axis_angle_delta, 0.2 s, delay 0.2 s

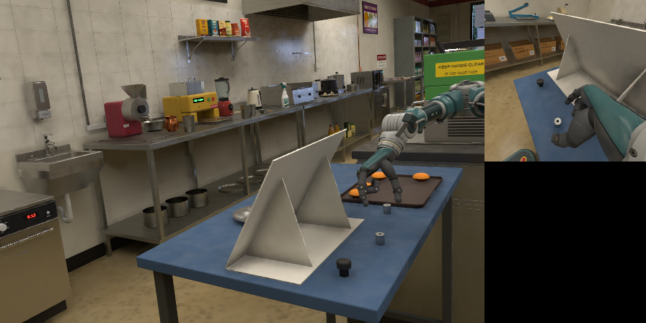R 376 -11 108, -33 41 -85, 78 62 -1, 44, tips 15 6 125, 15 87 125, 6 44 74, -10 41 66, -22 39 60. Base. Camera 63 1018 440, 56 -80 -20, -83 -55 -9

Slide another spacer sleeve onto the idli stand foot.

position: 0.1 2.2 -5.2; rotation: 0.81 0.05 0.58 1.5; gripper: 4.4; thumb: 0.0 -0.1 0.0; index: 0.0 -0.1 0.0; middle: 0.0 0.0 0.0; little: 0.0 0.0 0.0
base: 0.0 0.0 0.0
